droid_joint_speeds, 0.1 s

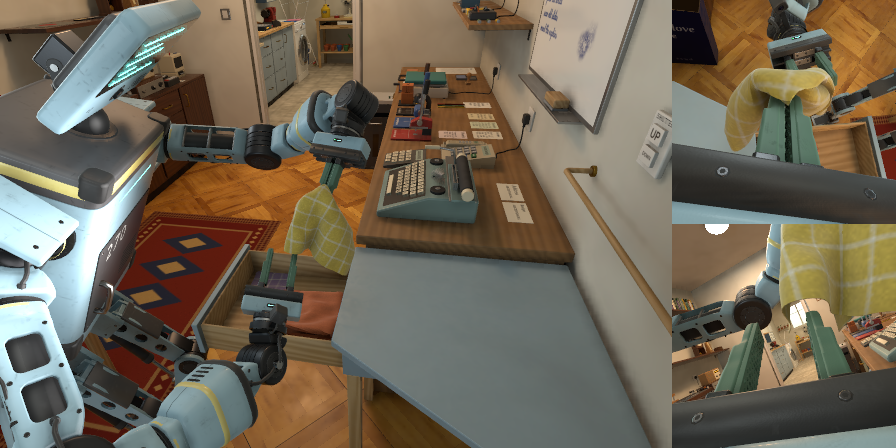R joints 70 52 -75 107 30 49 42, 452 -93 976, 18 84 51, 98 -9 -20, 38. L joints 107 1 -39 57 97 -106 -61, 548 -42 1089, -37 -64 -67, -86 50 0, 2. Torso joints 393. Base. Camera 546 -725 1459, 3 84 -55, 100 -5 -4

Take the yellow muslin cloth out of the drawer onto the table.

[0.05, -0.11, 0.05, 0.05, 0.04, -0.19, -0.02, 0.66, 0.00, 0.00, 0.00, 0.00, 0.00, 0.00, 0.00, 1.00, 0.000, 0.000, 0.000, 0.00]
